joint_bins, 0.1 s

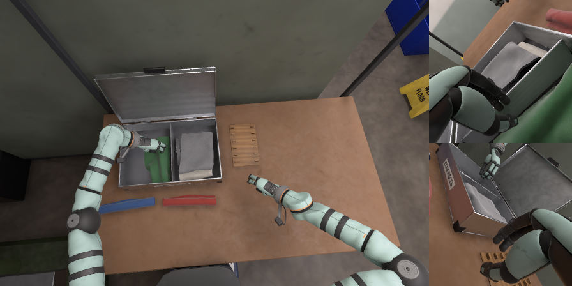R joints 103 96 -119 127 21 -2 70, 456 -240 962, 24 24 -94, 67 66 34, 28, tips 13 19 104, 18 60 105, 3 59 105. L joints 80 35 -55 41 143 -92 -49, 630 126 942, 0 -13 -99, 0 99 -13, 15, tips 13 -26 105, 17 -53 105, 4 -53 105. Torso joints 237. Base. Camera 298 -72 1891, 34 -3 -94, -9 -100 0

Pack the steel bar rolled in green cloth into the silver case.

128 128 128 128 128 128 128 89 128 128 128 128 128 128 128 128 128 128 128 128 128 128 128 128 47 128 128 128 128 128 128 128 128 128 128 128 128 128
